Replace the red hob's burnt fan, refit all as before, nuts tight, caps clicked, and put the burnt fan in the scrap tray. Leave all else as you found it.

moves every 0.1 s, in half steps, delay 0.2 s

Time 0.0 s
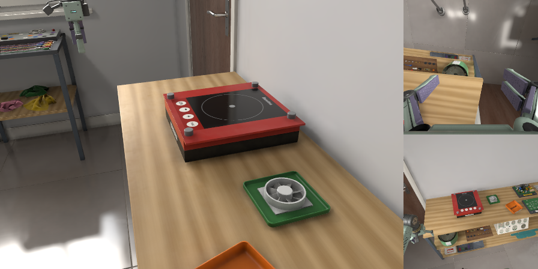C530 R399567520500600500463500593120e312531519

hold
B501498501
B504494505
B509489510
B513483516
B517478521
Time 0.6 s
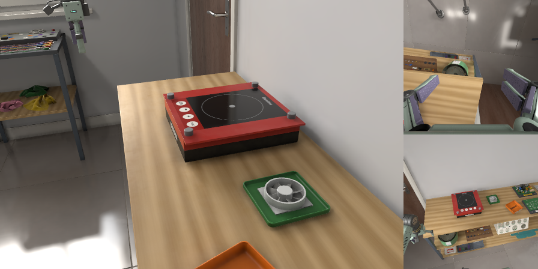C530 R399567520500600500462500593120e312531518

B521473525
B525468529
B528465533
B530462536
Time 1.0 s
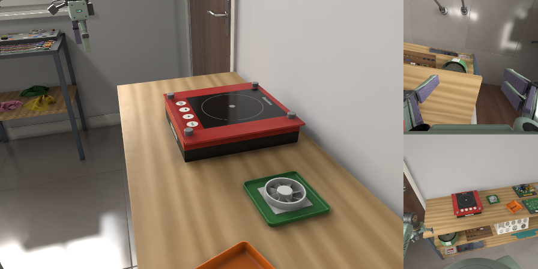C530 R403567521500600500457500590120e315531515

B532460538
B533458539
B533458539
B533458539
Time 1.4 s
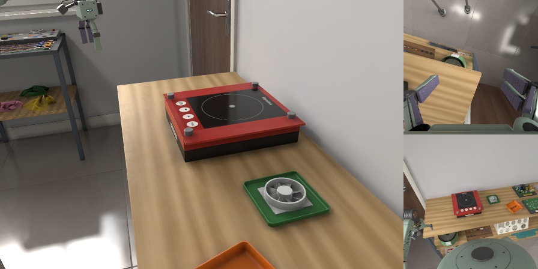C530 R409567523500600500447500585120e322531508

B533458539
B532460537
B530463535
B527466532
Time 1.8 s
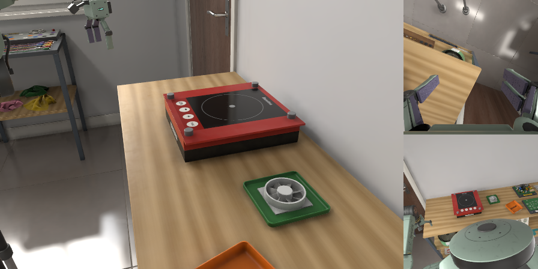C530 R416568527500600500438500578120e331531501

B524469529
B521473525
B517479520
B512484515
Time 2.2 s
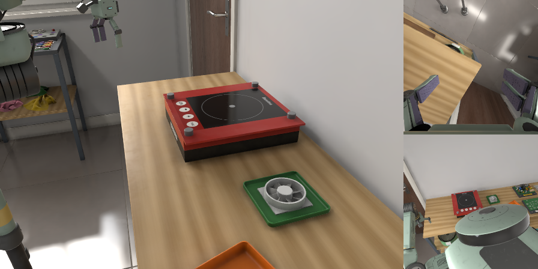C530 R420567530500600500431500572120e339531497

B508489510
hold
hold
hold
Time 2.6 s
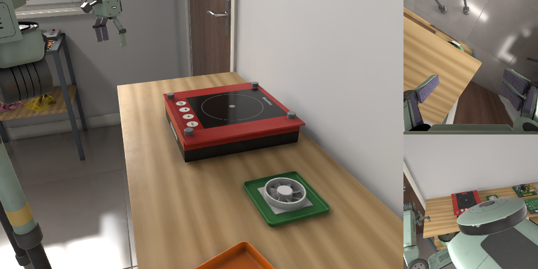C530 R422567531500600500428500570120e343531495

hold
hold
hold
hold
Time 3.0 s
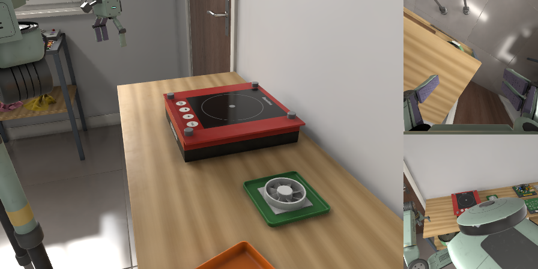C530 R422567531500600500428500570120e343531495

R513502478500494500460
R527506455500488500460
R544508427500482500460
R555512412500476500460
R559512404500474500460e524468503
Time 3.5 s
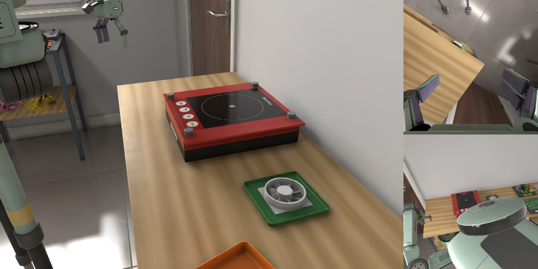C530 R425568527500600500425500567116e344530495

R559512402500474500460e530462503
R559512398498474500460e538466509
R559512400498474498460e547490525
R561512404498474498464e561510540
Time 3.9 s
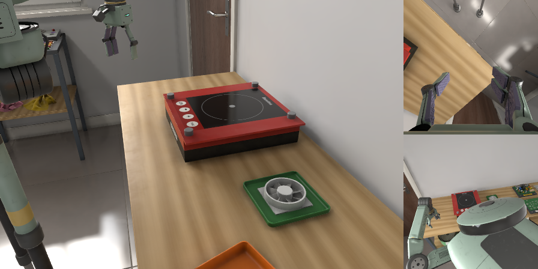C530 R437571508499600501415499552082e349524496

R561512404498474498500e573514544
R561512402498474500500e587512545
R559512400498474500500e593496533
R559512400498474498500e603498527
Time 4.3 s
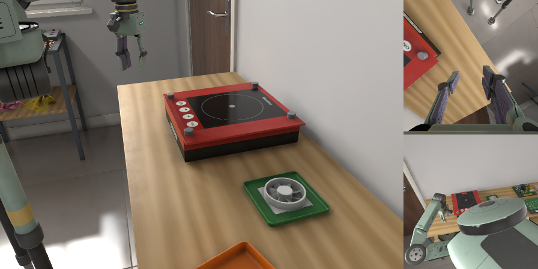C530 R449573487500600501406500535045e361523502

R561512400500472498500e613504527
R561512404500474498500e627522528
R561514402498474500500e632514514
R561514400498474500500e634506498
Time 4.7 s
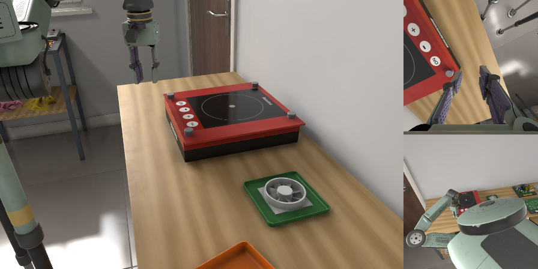C530 R462576466500600501401500516036e383523509

R559512402500474498500e630504486
R559512402500472498500e635516480
R559512404498472498500e625510468
R561512404498474498500e623514458
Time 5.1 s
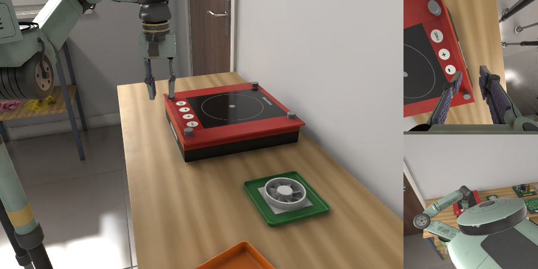C530 R474579445499600501400499498036e411524509

R559510406498476498500e612506449
R548510421498480500500e586496451
R534508445500484498500e553490462
R517502474e523494481
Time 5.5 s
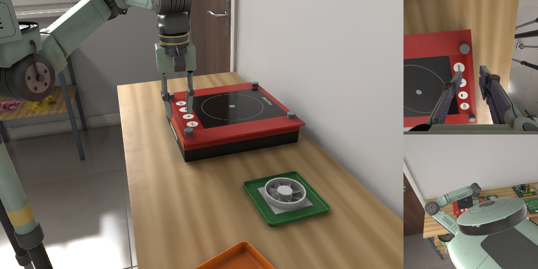C530 R486581425500600500402500479036e438526501

R506500492
hold
hold
hold
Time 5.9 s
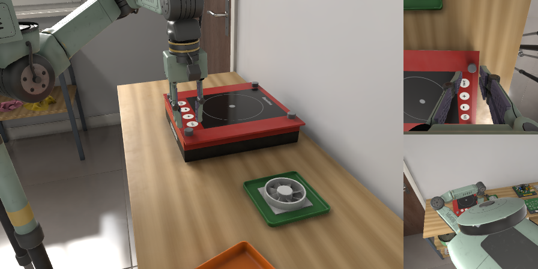C530 R491582418500600501404500472036e445525495

R500512490
R501524482
R500530484
R500526494498500500500
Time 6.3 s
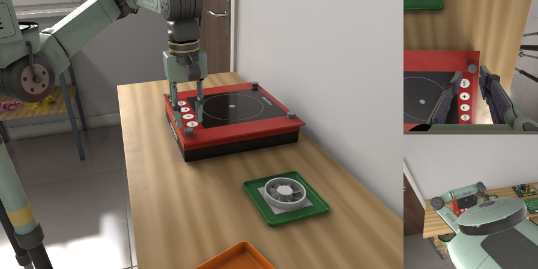C530 R491583417500600500404501472036e445525495

R500516500
hold
R500500500
R500500500500500500473
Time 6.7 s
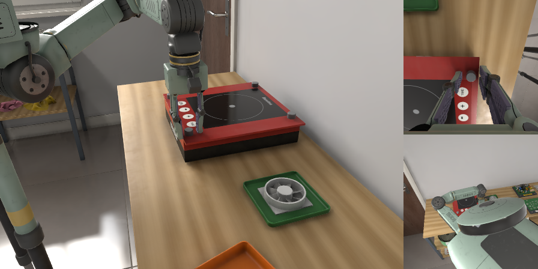C530 R491588415500600500404500472036e447527495

hold
hold
hold
hold
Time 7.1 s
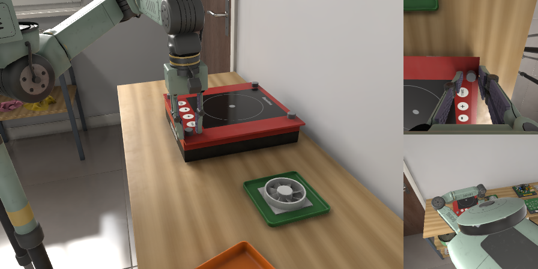C530 R491588415500600500404500472033e447527495

hold
hold
hold
hold
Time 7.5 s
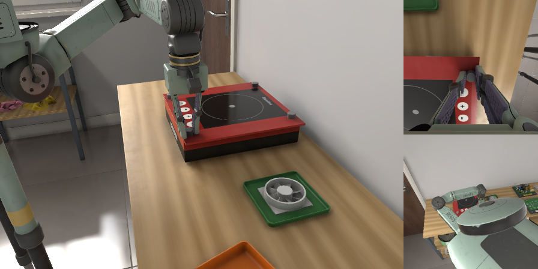C530 R491588415500600500404500472019e447527495

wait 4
R500496500
R500490500
R500486500
R500488500
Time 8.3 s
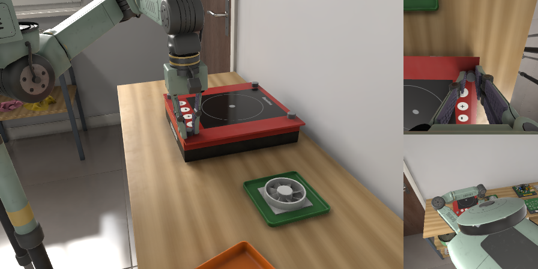C530 R491588415500600500404500472019e447527495

R500496500
hold
hold
R508484488e518510491
R521472473e539518477
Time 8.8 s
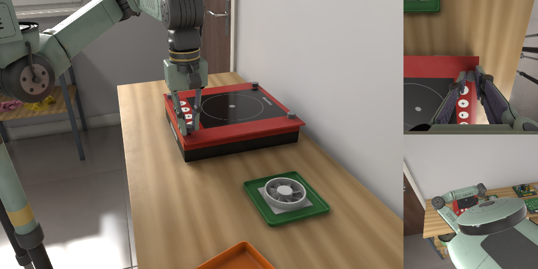C530 R491586415500600500404500472019e447526494

R540480449e559512454
R552500432e568504436
R554530428e566510434
R550556435
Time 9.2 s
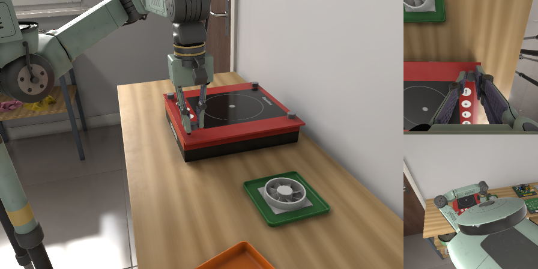C530 R494582412500600499404500472019e454529490

R540576447
R533586457
R521574475
R510554488
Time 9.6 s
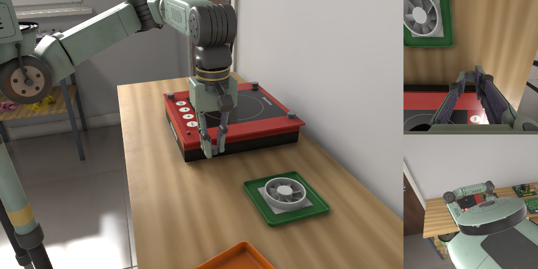C530 R506592396499600500404499472019e466533477

R502532496
R500518500
hold
hold
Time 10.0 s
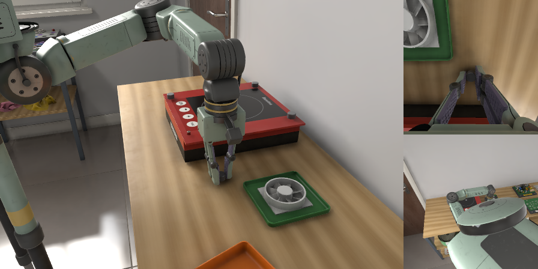C530 R508604392500600500404500472019e470538474

hold
R500502500500500500510
R500502500500500500509
hold
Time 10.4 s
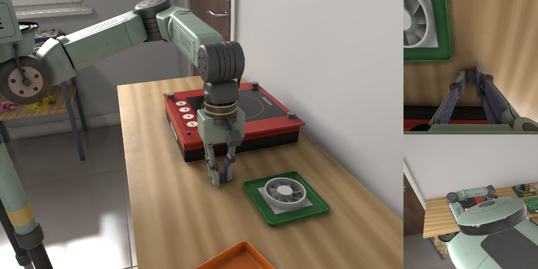C530 R509605393500600500404500472019e470539475

R500500500
hold
hold
R500488500500500500505
R500468500
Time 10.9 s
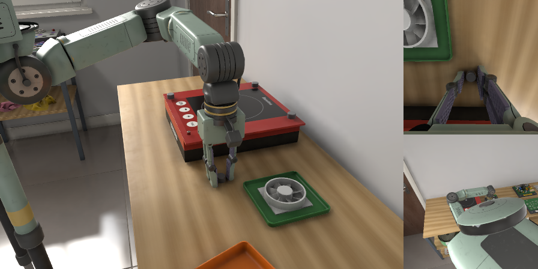C530 R509605393500600500404500472028e470539475

R512448510
R531436527
R551434544
R560440554
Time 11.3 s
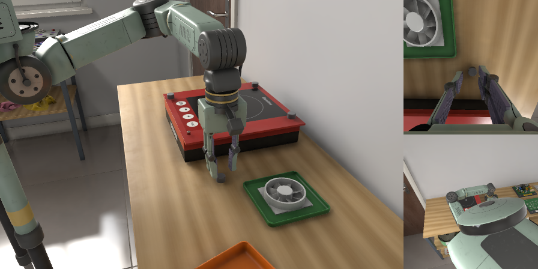C530 R510598394500600500404500472033e469536475

R566450558
R570458562
R574466564
R576476568502500500500
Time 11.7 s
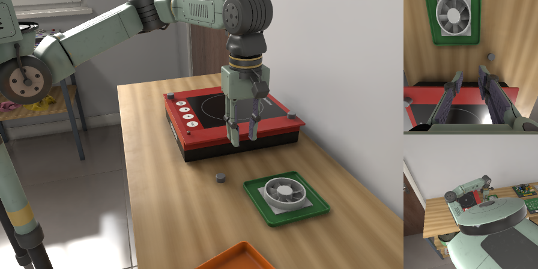C530 R523586405500600499404500472033e467532476

R576486566
R580490568
R578494566
R576498566
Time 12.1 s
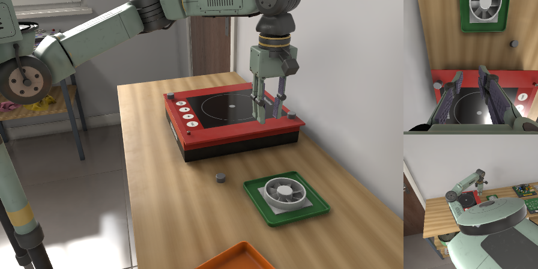C530 R539581420499600499404499472033e468532475

R562508554
R545522537
R523524519
R510514506
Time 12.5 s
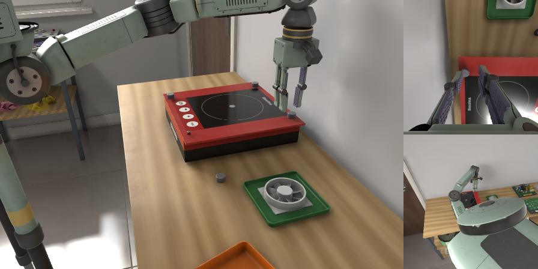C530 R553581432499600499404499472033e472534470

hold
hold
hold
hold
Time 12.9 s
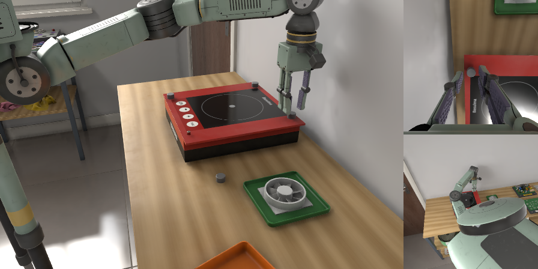C530 R555584434500600500404500472033e473536469

R500512498
R500524498500500500497
R500526498
R500518500
hold
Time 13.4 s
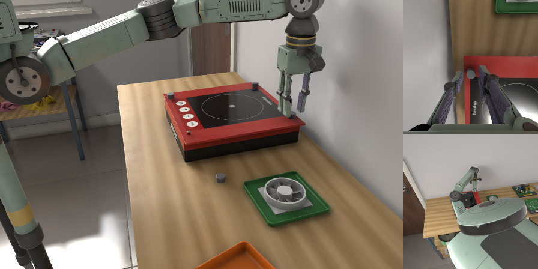C530 R555586433500600500404500472033e473537469

R500502500
hold
R500500500500500500480
hold
hold
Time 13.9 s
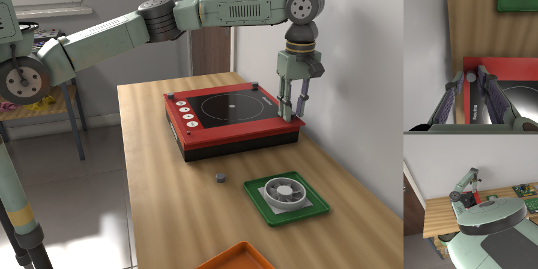C530 R555588433500600500404500472030e473538469

hold
hold
hold
hold
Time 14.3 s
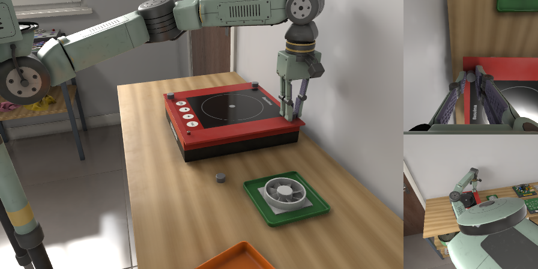C530 R555588433500600500404500472019e473538469

hold
hold
hold
hold
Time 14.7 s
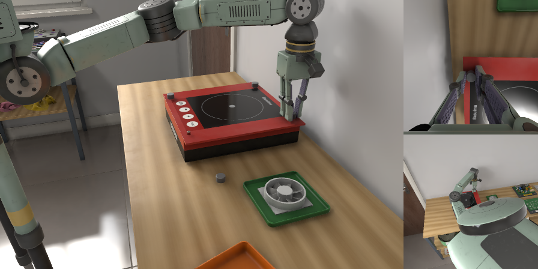C530 R555588433500600500404500472019e473538470

hold
R500488500
R500468500
R493452520
R480460553
R469476585
R465488597
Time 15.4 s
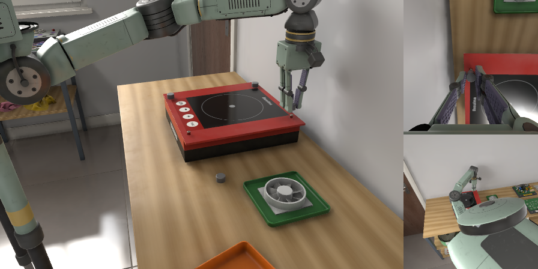C530 R554582436500600500404500472019e473536469

R463494601
R463498599
R463498601
R463498601
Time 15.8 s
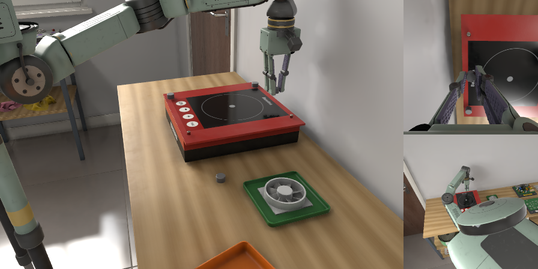C530 R547579456500600500404500472019e463534482

R465498601
R465498599
R465500597
R463504599
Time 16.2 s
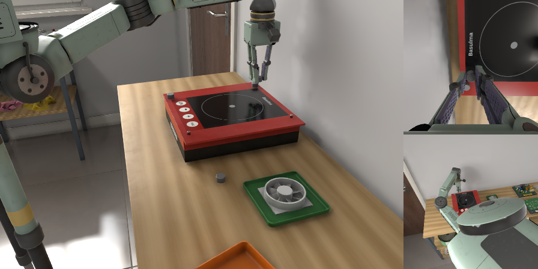C530 R539579477500600500404500472019e453534493

R465514599
R465528597
R467546591
R470560583
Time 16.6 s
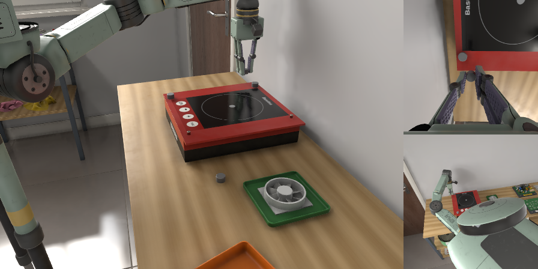C530 R532581497500600500404500472019e444535500

R476570573
R476576567
R482570552
R489558528
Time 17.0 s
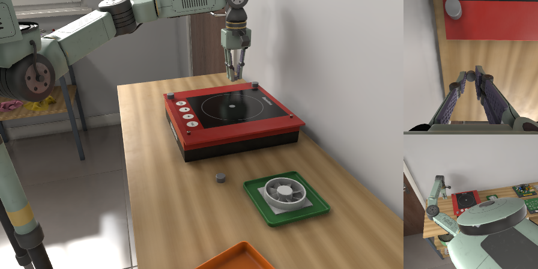C530 R526593514500600500404500472019e437541506

R498540508
R500524502
R500512500
hold
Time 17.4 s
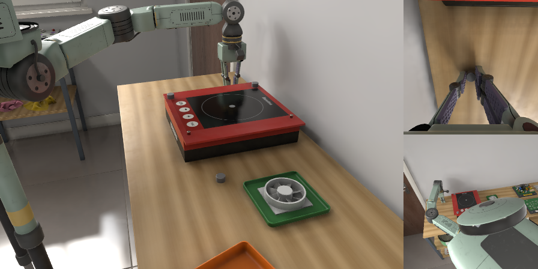C530 R524604519500600500404500472019e434547508

hold
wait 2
R500502500500500500510
R500502500500500500509
hold
